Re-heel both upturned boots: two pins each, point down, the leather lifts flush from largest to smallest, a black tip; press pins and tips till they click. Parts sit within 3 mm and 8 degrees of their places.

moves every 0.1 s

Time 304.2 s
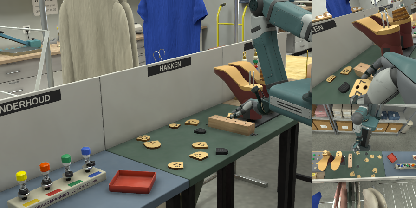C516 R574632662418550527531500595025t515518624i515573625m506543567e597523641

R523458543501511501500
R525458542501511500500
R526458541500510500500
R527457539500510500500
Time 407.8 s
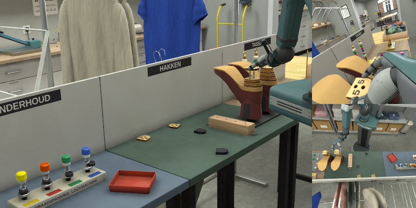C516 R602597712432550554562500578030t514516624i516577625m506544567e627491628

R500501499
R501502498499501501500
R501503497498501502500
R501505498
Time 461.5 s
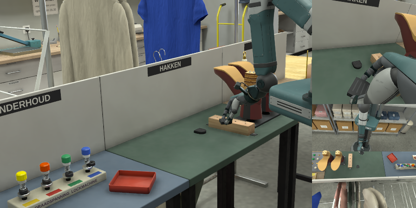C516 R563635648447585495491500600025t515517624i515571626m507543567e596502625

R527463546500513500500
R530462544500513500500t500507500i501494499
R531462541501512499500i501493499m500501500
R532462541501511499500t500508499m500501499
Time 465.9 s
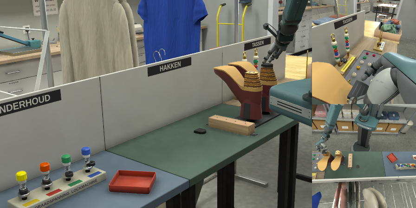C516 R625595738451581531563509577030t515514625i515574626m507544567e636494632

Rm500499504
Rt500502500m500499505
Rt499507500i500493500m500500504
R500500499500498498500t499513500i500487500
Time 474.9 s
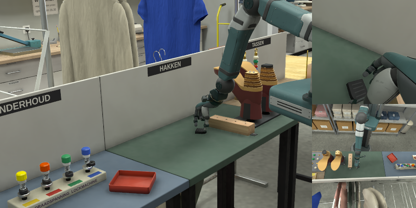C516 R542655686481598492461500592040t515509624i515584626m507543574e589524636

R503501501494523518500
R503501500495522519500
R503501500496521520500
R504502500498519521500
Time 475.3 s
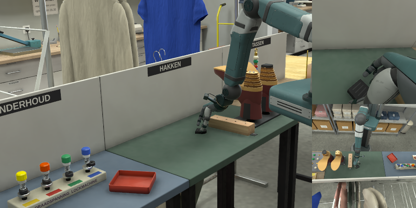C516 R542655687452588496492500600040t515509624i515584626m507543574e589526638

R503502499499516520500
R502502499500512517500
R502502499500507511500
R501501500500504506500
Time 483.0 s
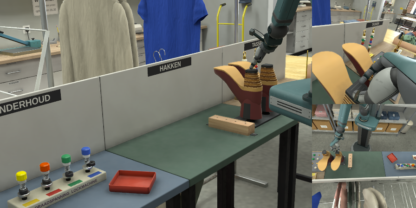C516 R602596712454586519539500592010t515528624i516563625m506543574e629484618

R500504499t501509498i501492498m500500497
R501508499t501514496i502486495
R502511499t501510497i502490497m500500497
R502512499t498494502i498509503m500500502
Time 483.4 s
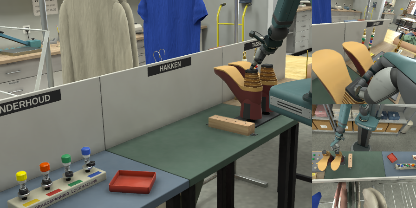C516 R602598711454586520539499592000t519539621i518552621m506543571e629485619

R502514500t496488504i498513504
R502517500499501500500t494486505i497516505
R501517500t493485504i497518505m500500502
Rt491482504i496520505
Rt490480504i496522505
Rt489478504i496524505
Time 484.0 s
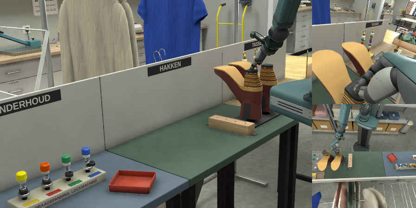C516 R603598711453586521539499592000t520538622i517553622m506543574e629485620

R501516501t488471503i495531504
R501508500t487456500i496547500
R501498499t488441495i497563494
R501488499499499499500t490437486i500562484
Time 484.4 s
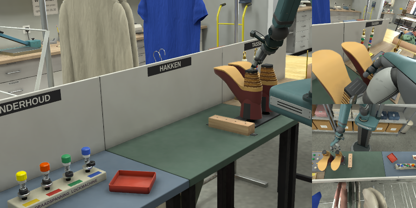C516 R603597711454586519539500592051t511504625i513596624m506543575e629485619

R501471499500498498500t502474494i503517496
R502467492499495495500t506501501i502492504
R502469488499492492500t506512506i501483509
R503472486499490490500i500490505
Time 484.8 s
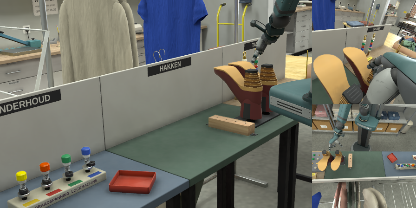C516 R604585708459590516533498594079t513483621i515610622m506543575e631479609

R503474484499489489500
R503479486499490490500
R502484489499492493500
R500492495499496496500
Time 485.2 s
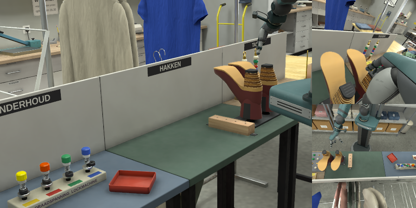C516 R606576702470595510519496598073t515487623i515606624m506543575e633475599

hold
R500500500500500500500
R500500500
hold
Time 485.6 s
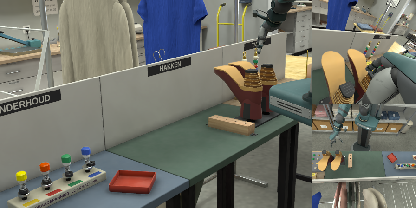C516 R606575702471595509517496598072t515487623i515606624m506543575e633475598

hold
hold
hold
hold
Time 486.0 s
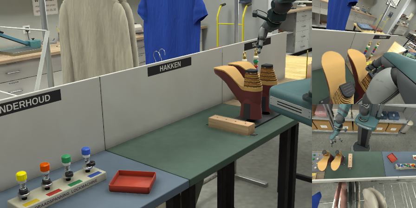C516 R605575702471595509517496598072t515487623i515606624m506543575e633475598

hold
hold
hold
hold
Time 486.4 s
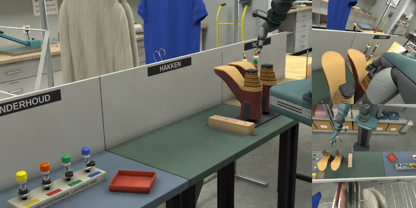C516 R605575702471595509517496598072t515487623i515606624m506543575e633475598

done
